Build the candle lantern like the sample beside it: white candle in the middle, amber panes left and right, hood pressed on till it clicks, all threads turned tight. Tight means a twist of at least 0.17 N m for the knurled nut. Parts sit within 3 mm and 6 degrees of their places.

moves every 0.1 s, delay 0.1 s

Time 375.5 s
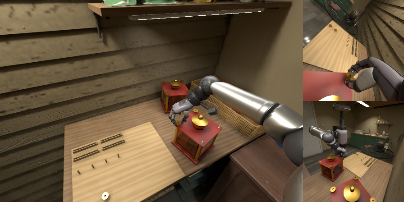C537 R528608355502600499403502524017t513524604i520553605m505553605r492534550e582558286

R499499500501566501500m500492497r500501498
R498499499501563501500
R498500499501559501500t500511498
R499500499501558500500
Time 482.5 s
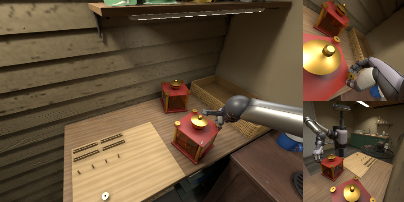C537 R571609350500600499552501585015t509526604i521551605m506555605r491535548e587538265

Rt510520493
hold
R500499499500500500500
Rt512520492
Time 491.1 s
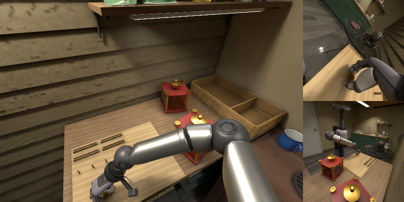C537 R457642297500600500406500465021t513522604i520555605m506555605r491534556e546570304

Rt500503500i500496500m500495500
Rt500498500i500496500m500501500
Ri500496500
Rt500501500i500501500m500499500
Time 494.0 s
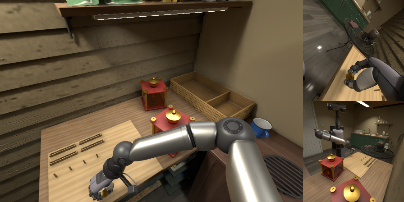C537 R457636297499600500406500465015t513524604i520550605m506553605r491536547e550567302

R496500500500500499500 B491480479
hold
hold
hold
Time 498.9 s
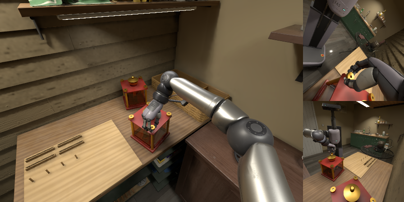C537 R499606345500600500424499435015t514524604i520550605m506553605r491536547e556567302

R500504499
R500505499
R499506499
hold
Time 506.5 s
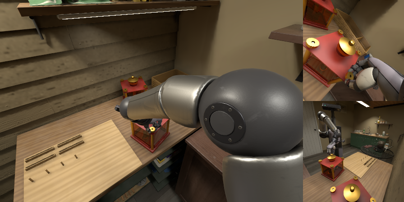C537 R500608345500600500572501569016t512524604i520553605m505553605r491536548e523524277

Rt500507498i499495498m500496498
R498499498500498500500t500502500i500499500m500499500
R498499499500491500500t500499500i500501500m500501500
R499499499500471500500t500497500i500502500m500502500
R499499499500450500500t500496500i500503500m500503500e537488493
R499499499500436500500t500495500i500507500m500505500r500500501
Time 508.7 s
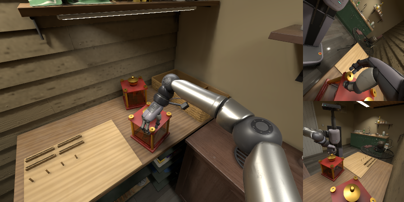C537 R499608345500600500424500436029t513518604i520561606m506560605r491533555e556564301

Rt500506500i500493500m500494500
R501499499500503499500t500501500i500494500m500495500
R500499499500524499500i500493500m500494500
R499499499500546499500t500505499i499497499m500498499
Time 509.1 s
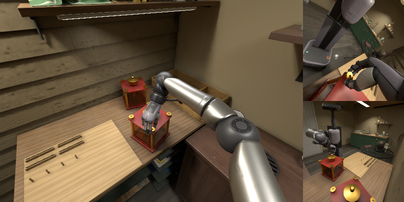C537 R499608345500600500438500422019t512522605i521553606m506553606r491533555e551566303

R500500499501562499500t501512497i499496498m499497498r500501498
R501500500501569500500t502517495i498495497m499496497r500500497e559484473
R500499499501571500500i498494497m499494497
R499499499500571501500t503513496i498492497r500500498
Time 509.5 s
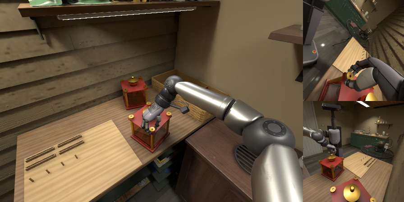C537 R499608345502600500402502479016t512525604i521553606m505553605r491534553e569561295

R498498499500568501500t503512497r500500498
R497499499501563502500r500500498
R497499498501560501500
R497499498500558501500t502513496r500501498
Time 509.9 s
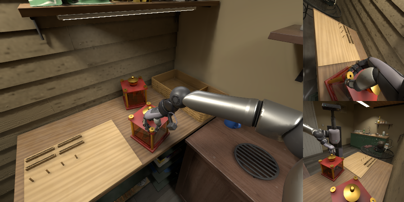C537 R499608345502600500411502546016t512524605i520553605m504553605r491534551e574550288

R498499498500557501500
R499499499500558500500e415437470
R499499499501560500500t505513497i499494499m501494498r500501498e410454471
R499499499501564499500
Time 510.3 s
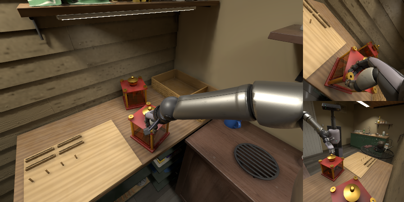C537 R499608345500600499466501594016t510524604i520552605m504553605r491535549e547522277

R499499499501568499500
R499499499501571499500e432503496
R498499499501570499500t503511497m500494498r500501499e447514506
R498500499500552499500t501505499i499497499m500498499
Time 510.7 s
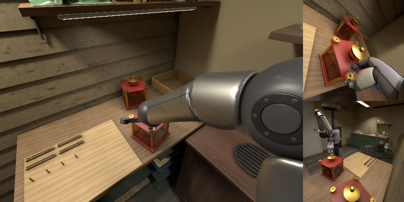C537 R500608346500600499542501591016t512524605i521553606m505553605r491536547e524521274

R498500498500528500500t499500500i500501500m500501500r500500501
R498500499500492500500t500499500i500503500m500502500r500499501e507498501
R498499499500462500500t501497500i500504500m500503500
R499499499499441500500t501496500i500504500m500504500
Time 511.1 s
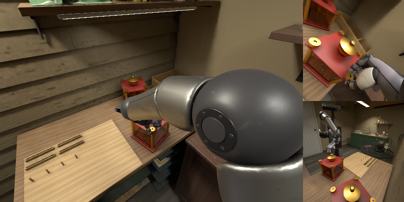C537 R500608345500600500563500577020t511522605i521554606m505555606r491536548e524522275

R499500498499432500500t501494500i500507500m500506500r500499503e559492500
R499500498500432501500t501496500r500499505
R499500498500435501500r500499505
R498500499500439501500t501500500i499501500r500499504e589539524
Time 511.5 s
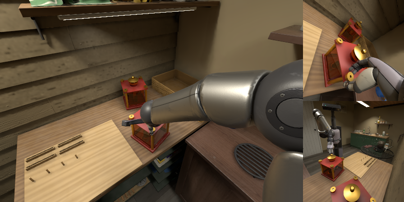C537 R499608345500600499502501600031t512518605i521561606m505561606r491534550e538520275

R499500499500442500500r500500503
R501499501501444500500
R503498501501444500500m500499500
R502498501501442501500
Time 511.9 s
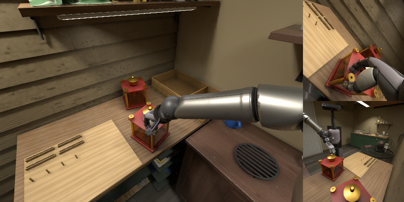C537 R499608345501600499432501573032t513517605i520562606m505562606r491534555e570541285

R501499500500439501500
R500500500500435501500e495552527
R499500499500431501500
R498499499500429501500
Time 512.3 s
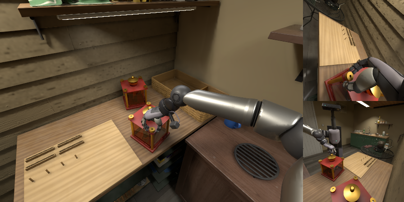C537 R499608345501600499402501522031t513517605i520562606m505561606r491534555e573555291

R498499499500428501500
R498499499500428501500
R499499498500441501500t500506500i500493500m500494500
R499499498500464500500
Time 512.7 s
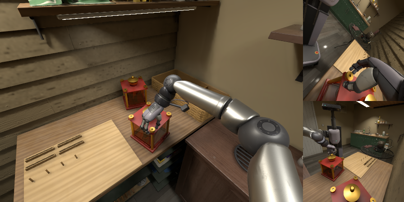C537 R499608345500600500424500435031t513518605i520561606m505561606r491534555e553565302

Rt500506500i500493500m500494500
Rt500505500i500493500m500494500
Rt500500499i500493499m500494499
Rt500503499i500497499m500498499
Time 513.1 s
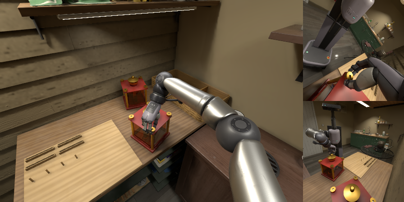C537 R499608345500600500439500420019t512522605i520554606m505554606r491534555e549565303

R500499499500501500500t501508498i499496498m500497498
Rt501514497i499495498m500496498r500500498
Rt501512497
Rr500500498
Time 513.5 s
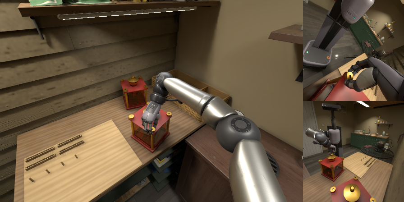C537 R499608345500600500439500421017t512524605i520553606m506553605r491534554e549565303

Rr500500498
Ri499494498r500500498
hold
R500498499t502511497m499495498r500500498
Rr500500498
hold
Rt502511497i499493498r500501498
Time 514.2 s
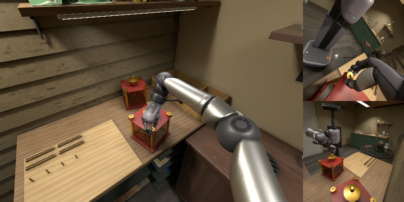C537 R500608345500600500439500421016t512524604i520553606m505553605r491534549e549565303

Rm500494498r500501498
hold
R500498498501504500500t502512497r500501498e507503500
R500499499501523499500
R500499499501545499500i498492498
R500499499500561500500t502513497
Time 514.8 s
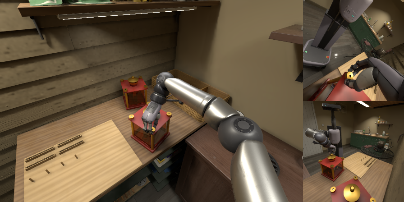C537 R500608345501600501429501430016t512524604i521553606m505552605r491536547e556565301

R500498499500568501500t502513496m500494497
R499499499500570501500e549477470
R499499499500571501500
R499499499501567501500
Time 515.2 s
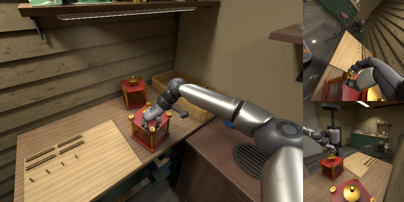C537 R500608345502600500401502489016t512525604i520553606m505552605r491536547e569560295

R498499498501563501500
R498499498500560501500
R498499498500558501500
R498499498500558500500
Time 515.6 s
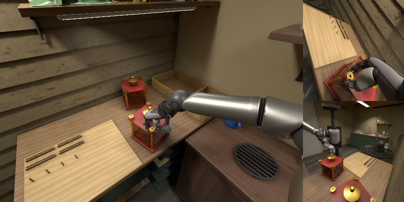C537 R499608345501600500425501567016t511524604i520552606m505552605r491536547e567537283

R499499499500559500500e410436468
R500499499500563500500
R500499499501566500500e410475476
R500499499501569499500t505513497
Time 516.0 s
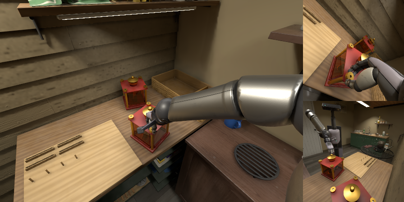C537 R500608345499600498484501599016t511525604i520553606m505553605r491536547e538519274

R500499499501571498500e435506496
R499499499501569499500t503510497i498493497m500495498e452515508
R499499498500550499500t500504499i499497500m500499500
R498499498500524500500t499500499i500501500m500501500
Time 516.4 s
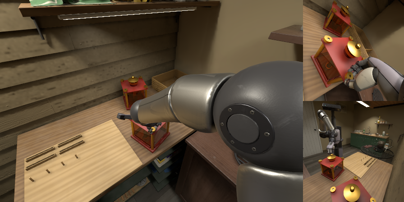C537 R500608346500600500553501585016t513524605i520553606m505552605r491536547e523521274

R499499499500488500500t499499500i500502500m500503500e511497500
R499499499500459500500t500497500i500503500m500503500
R499499499500439500500t500496500i500504500m500504500
R499500498500432500500t501494500i500507500m500506500r500499503e560493500
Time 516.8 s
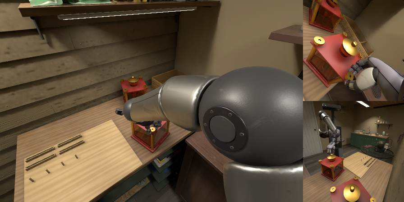C537 R500608345500600500556500583021t511522604i520555606m504555605r491536547e523522274

R499500498500432501500t501496500r500498505
R499500498499435501500t501498500i500503499m501503500r500498506
R499500499500439501500r500499505e591540525
R500499500500442500500r500500504
